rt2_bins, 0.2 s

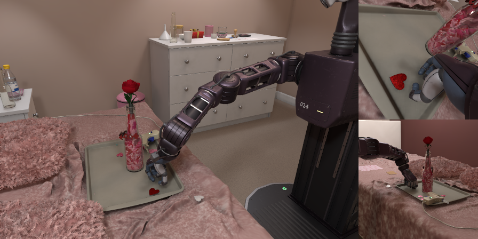R 650 -78 3, 1 22 -98, 32 -93 -20, 13, tips 14 22 90, 14 58 92, 5 37 62, -8 34 56, -18 33 50. Camera 861 524 514, -39 -82 -42, -91 42 1

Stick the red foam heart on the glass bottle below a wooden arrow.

0 129 130 131 126 128 135 182 127 122 129 128 135 127 128 128 128 128 128 128 128 128 128
